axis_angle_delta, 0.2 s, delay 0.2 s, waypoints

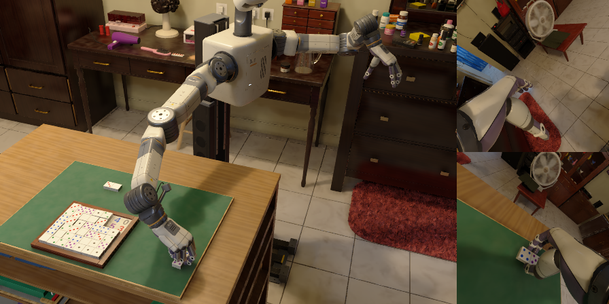R 405 -783 849, 3 0 -100, 97 22 3, 26, tips 15 25 125, 24 66 126, 6 66 126, -10 40 66, -22 39 60. L 569 215 1110, 0 0 -100, -100 0 0, 96, tips 15 12 123, 21 -106 124, 4 -106 125, -13 -107 122, -28 -104 102. Base. Camera 1047 -1433 1814, -50 67 -55, 80 60 2

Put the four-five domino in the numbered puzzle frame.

right position: 0.0 -0.1 1.5; rotation: 0.15 0.87 0.47 0.1; gripper: 1.0; thumb: 0.1 1.3 -0.3; index: -0.1 -0.7 -0.2; middle: 0.0 -0.5 -0.2; ring: 0.0 0.0 -0.2; little: 0.1 0.0 -0.3
left position: 0.0 0.0 0.0
base: -0.1 0.0 0.0
